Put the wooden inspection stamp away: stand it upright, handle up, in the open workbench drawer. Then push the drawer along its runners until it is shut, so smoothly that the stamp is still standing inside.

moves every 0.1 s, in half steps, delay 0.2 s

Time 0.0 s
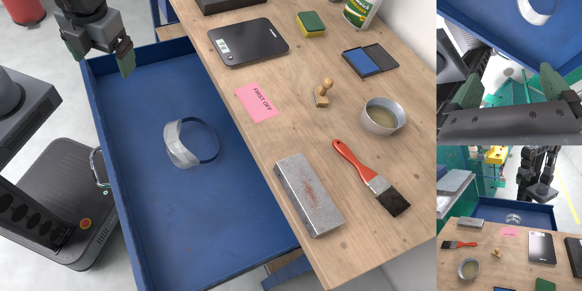C559 R450601360500600499593500463094e368554381

hold
R503512500503504500500
R507530499506510500500
R510540499508518500500
R508540500514526501500
R508536500518530500500
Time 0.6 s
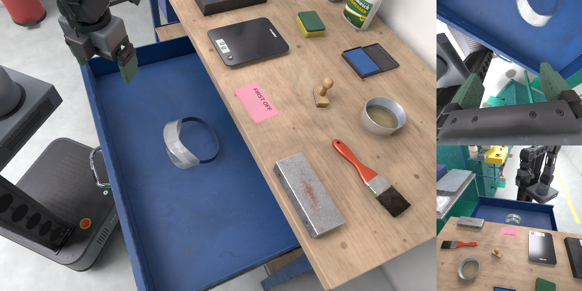C559 R451606360499600502591502458094e369554381

R510534502518532500500
R510534502517534501500
R508532500517532501500
R508532500518532500500
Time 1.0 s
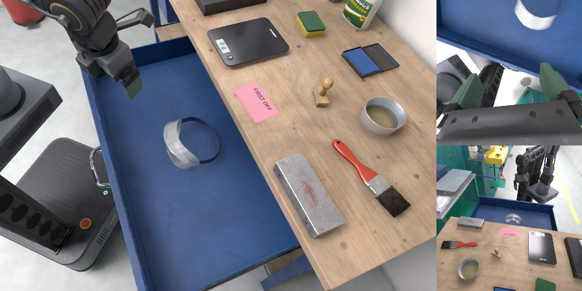C559 R453614360501599515579509439094e372555379

R510532502517532498500
R510532502516532499500
R508532500517532501500
R508534500518532500500
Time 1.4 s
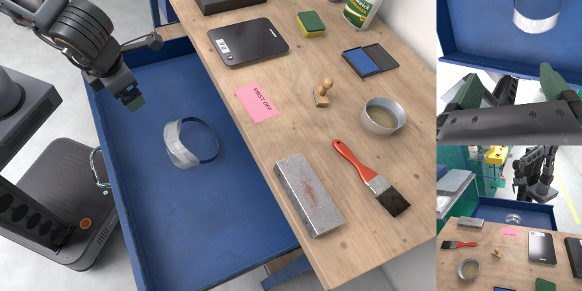C559 R455621361507596527561518423094e374556377

R511534501518532500500
R510532499518532500500
R510532499516532499500
R508532500517532501500
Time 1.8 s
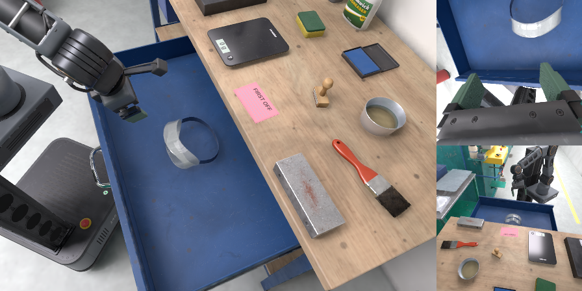C559 R457629361514591538541529414094e376557374

R510532499518532500500
R511532498517532498500
R510532499516532499488
R510532499517532501500
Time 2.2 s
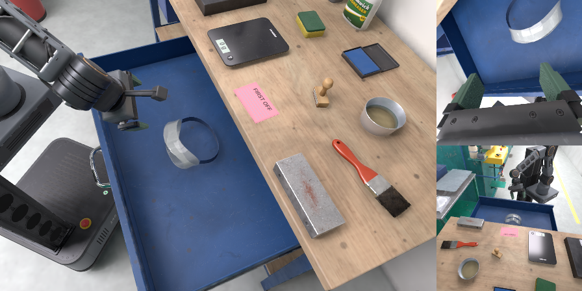C559 R460636361525586545519541411094e378558372

R510532499518532500500
R510532499518532500500
R511532498517532501500
R510534496516532499500
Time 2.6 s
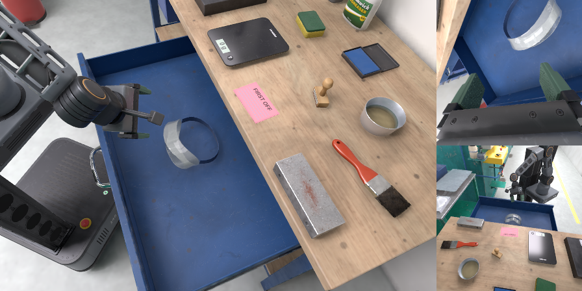C559 R462643361537579549497553416091e380560370

R509534498516532499500
R510532499517532501500
R511532498517532501500
R510532499518532500500
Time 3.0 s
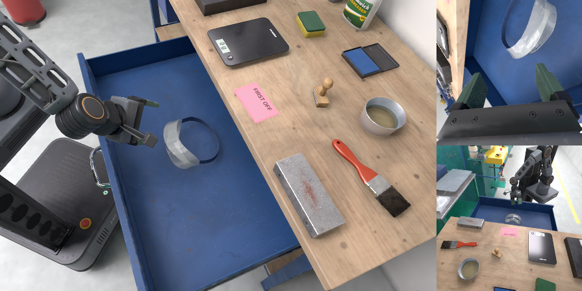C559 R465651360548573548477564426082e382561368

R510532499517532498500
R509534498516532499500
R510534499517532501500
R510532499517532501500
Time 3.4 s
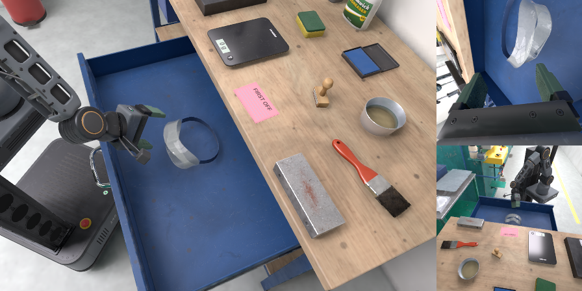C559 R467658360560566544461573444082e385564366

R510532499517532501500
R510538499516530499500
R511548501516528499500
R511552503511520501500
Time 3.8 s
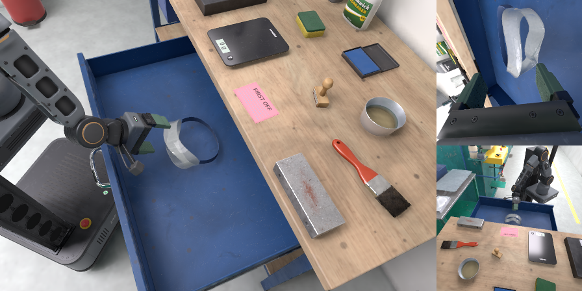C559 R470665360570561537449579465082e389566364

R511546503
R508530503500502500500
hold
hold
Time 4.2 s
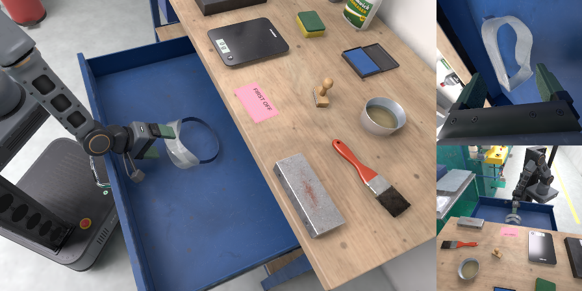C559 R472676360574559533446581476082e397573362

hold
R500502500
R508506503
R518512508
R522516510500498500500
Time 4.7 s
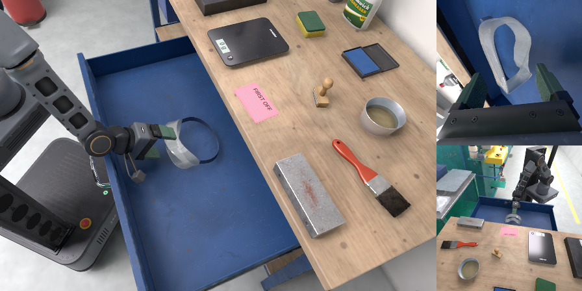C559 R473676360574559532446581476082e398574362

R524516508
R522514507
R518512508
R511508506
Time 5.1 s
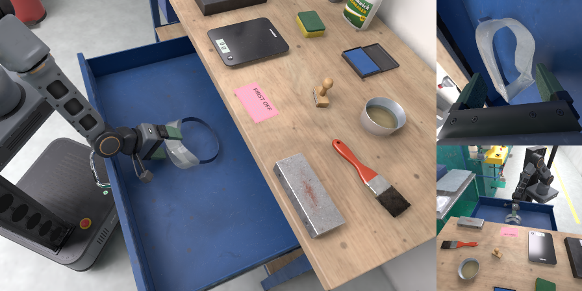C559 R477680362574559533446581476082e401577363

hold
hold
R499498499500500500497
hold
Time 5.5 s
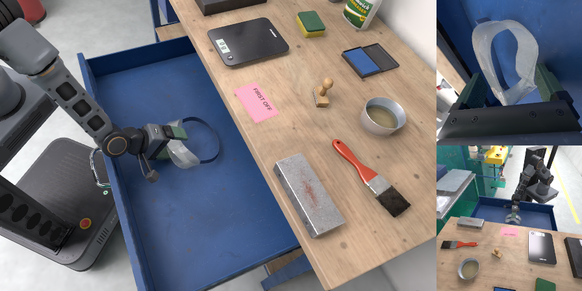C559 R480681363574559533446581476082e403579363

R500500500
hold
R499500501500500500497
hold
R500500500500500500497
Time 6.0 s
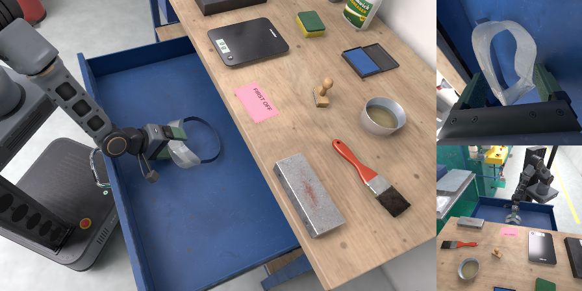C559 R480681363574559533446581476079e403579363

hold
R500500500500500500497
hold
R500500500500500500497
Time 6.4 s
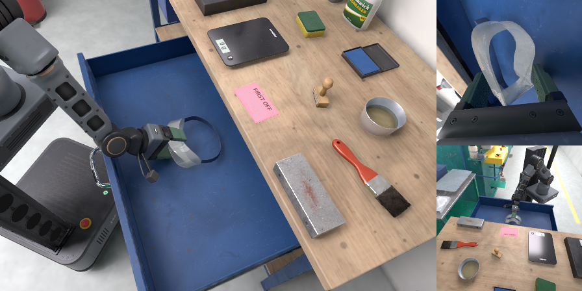C559 R480681363574559533446581476073e403579363

hold
R500502500500500500497
R500502500500500500497
R500502500500500500497
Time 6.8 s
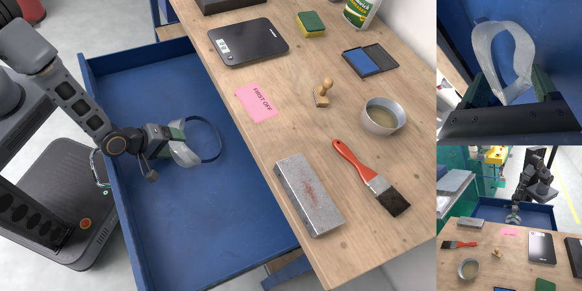C559 R480681363574559533446581476070e403579363

hold
R501502501500500500497
hold
R500494500
R500486500500500500497
R500480500500500500497
R500476500500500500497
R500484500500500500497
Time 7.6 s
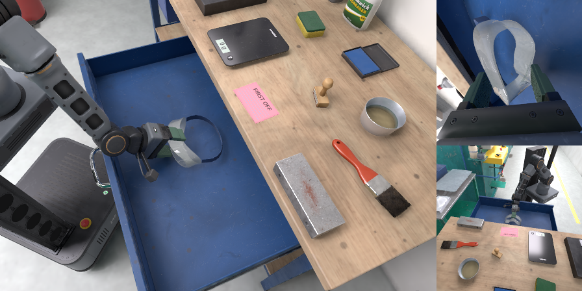C559 R480679363574559533446581476067e402578363

R500496500500500500497
R500500500500500500497
R500500500500500500497
R500500500500500500497
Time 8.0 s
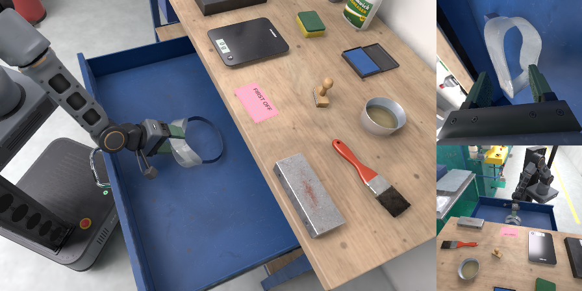C559 R480676363574559533446581476061e401576364

R500500500500500500497
R500500500500500500497
R500500500500500500497
R500500500500500500497
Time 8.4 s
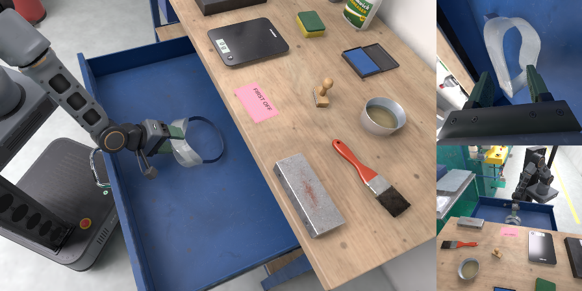C559 R480676363574559533446581476055e401576364

R500500500500500500497
R500500500500500500497
R500500500500500500497
R500500500500500500497
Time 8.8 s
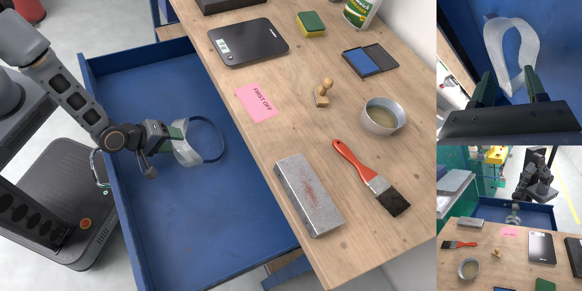C559 R480676363574559533446581476049e401576364

R500500500500500500497
R500500500500500500497
R500500500500500500497
R500500500500500500497
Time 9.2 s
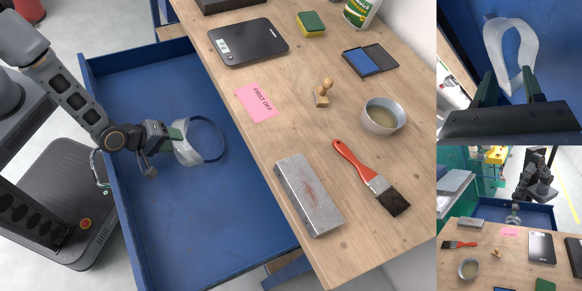C559 R480676363574559533446581476043e401576364

R500500500500500500497
R500500500500500500497
R500500500500500500497
R500500500500500500497
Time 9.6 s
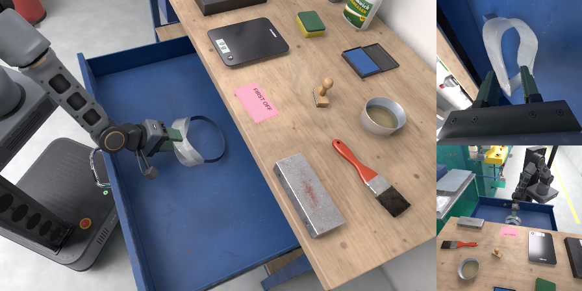C559 R480676363574559533446581476037e401576364

R500500500500500500497
R500500500500500500497
R499500501500500500497
R499500501500500500497
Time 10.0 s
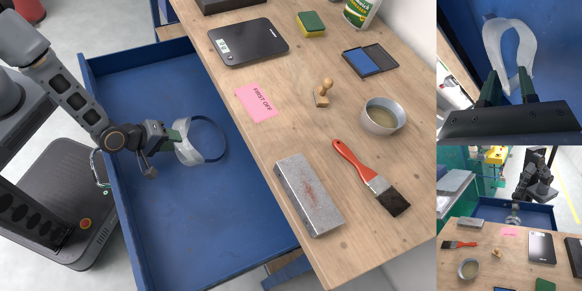C559 R480676363574559533446581476031e401576364

R500498500500500500497
R500494500499500501540
R497482497498500504540
R493474498497500511540
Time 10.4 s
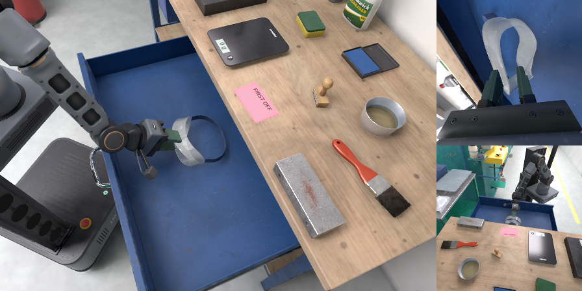C559 R480676363574559533446581476025e400576364

R493476498492502524540
R496480498488504532540
R499482499488504532540
R501482499489502529538
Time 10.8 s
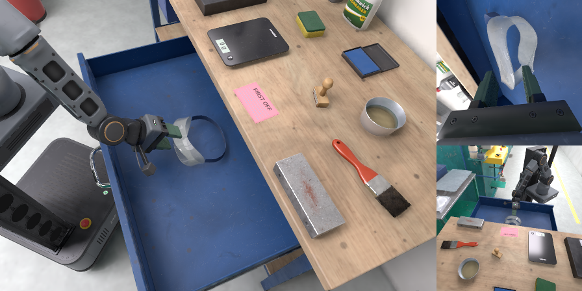C559 R478672363568567530438574473047e397571367

R507484502487502530500
R510490505488504532500
R512494505488504532500
R512500505488502532500
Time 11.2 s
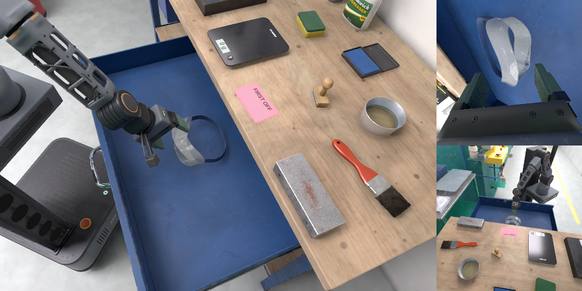C559 R479668363550584522422554468083e395568371

R514504506488502532500
R512508505488504532500
R512510505487504533500
R511514503488504532500
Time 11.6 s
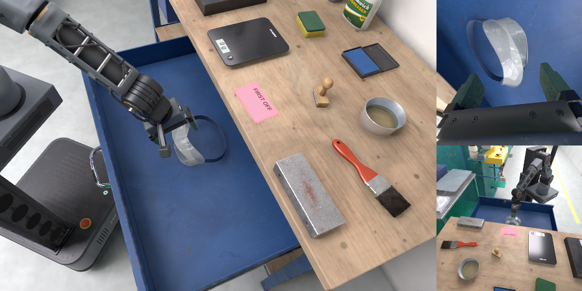C559 R481668364528595512411530466094e400572374

R510518505489504529500
R510526505492502521500
R507538505
R504540502
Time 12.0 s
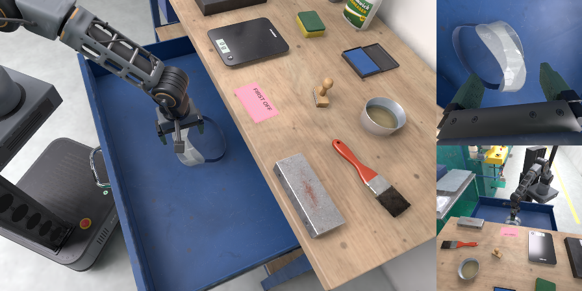C559 R484670365504600502405505468094e408580376

R501530501500500500500
R500518500
R500508500
R500502500
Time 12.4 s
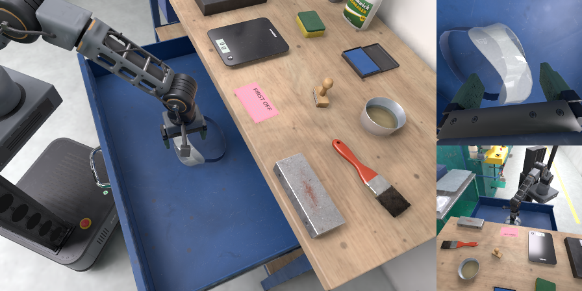C559 R485678365500600500405500468094e413586376

hold
hold
R496508498500500500497
R493518498
R493522498
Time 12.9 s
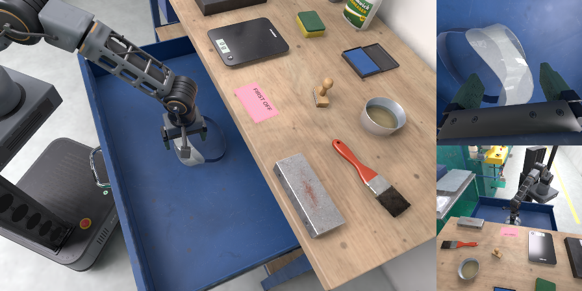C559 R485679365500600500405500468094e413587376

R493518498
R496510498500500500497
hold
R500500500500500500497
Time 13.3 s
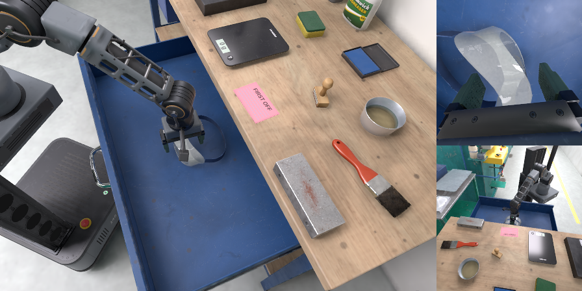C559 R484683365500600500405500468091e413588376

hold
R500500500500500500497
hold
R500500500500500500497
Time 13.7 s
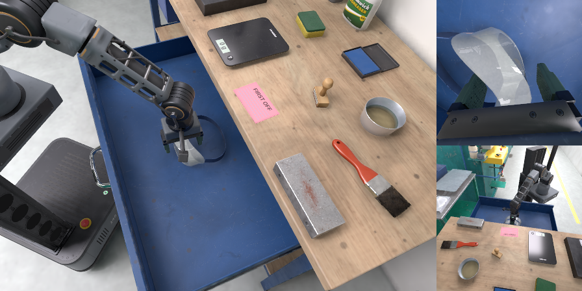C559 R483684365500600500405500468085e414588376

hold
R500500500500500500497
hold
R499500501500500500497
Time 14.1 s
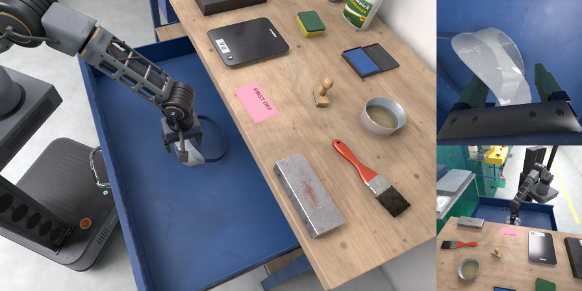C559 R483684365500600500405500468079e414588376

hold
R500498500500500500497
hold
R500500500500500500497
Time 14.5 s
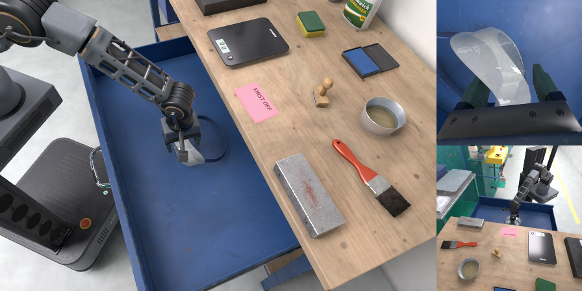C559 R483684365500600500405500468073e413588376

hold
R500500500500500500497
hold
R500500500500500500497
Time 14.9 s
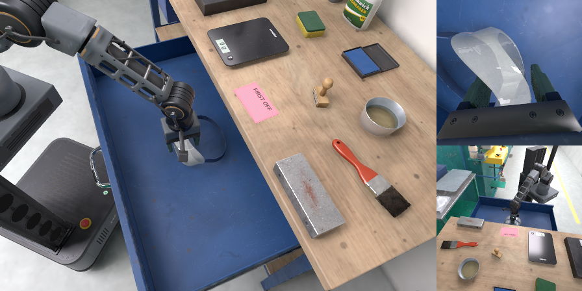C559 R483684365500600500405500468067e413588376

hold
R500500500500500500497
hold
R500500500500500500497
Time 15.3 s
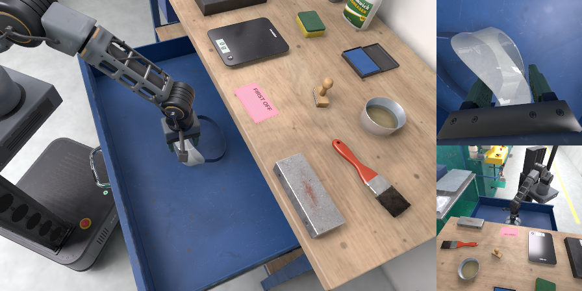C559 R483684365500600500405500468061e413588376

hold
R500500500500500500497
hold
R500500500500500500497
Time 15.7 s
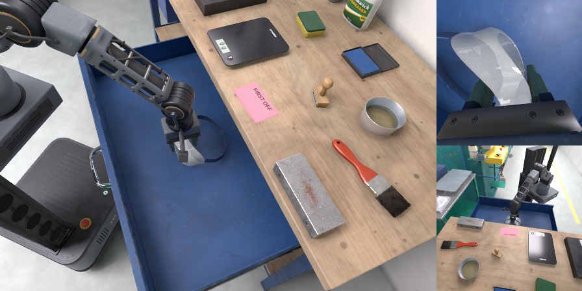C559 R483684365500600500405500468055e413588376

hold
R500500500500500500497
R500500500500500500506
hold
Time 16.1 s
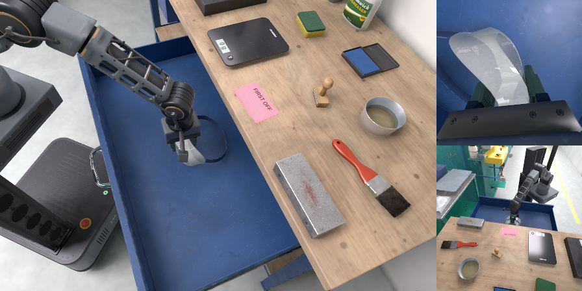C559 R483684365500600500405500468049e414588376

hold
hold
hold
hold
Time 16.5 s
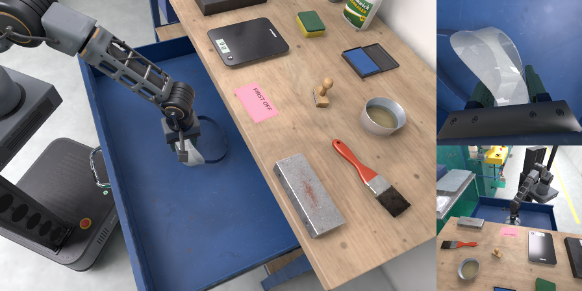C559 R483684365500600500405500468055e414588376

hold
R499498499489498497500
R502496496475498490500
R502494496468500488500
R502494496465500488500
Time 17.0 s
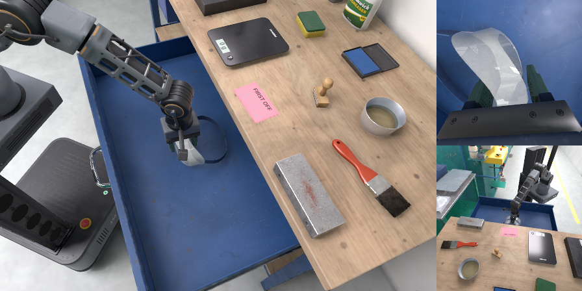C559 R483684364502600494406500467055e413587376

R502494496465500488500
R502492496467500490500
R500492494467500490500
R500494494465500488500
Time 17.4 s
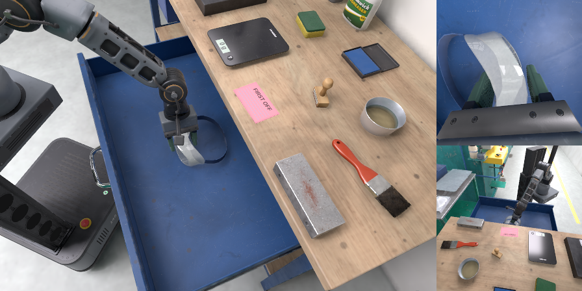C559 R484682363511594468405500467055e412584382

R500494494464500490500
R500494494467500490500
R500494497478500493500
hold
